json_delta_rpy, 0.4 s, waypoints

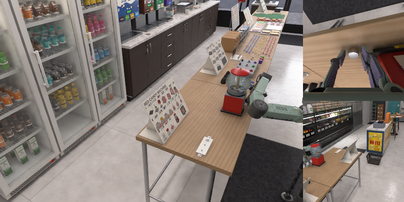R 607 -180 27, 31 -7 -95, 22 98 0, 45. Base. Camera 503 1503 998, 43 -73 -53, -87 -50 -3

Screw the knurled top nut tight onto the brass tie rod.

{"arm": {"position": {"x": -0.1, "y": 0.0, "z": 0.1}, "grip": 0.14}, "base": {"forward": 0.1, "left": -0.1, "turn_left": 0.0}}
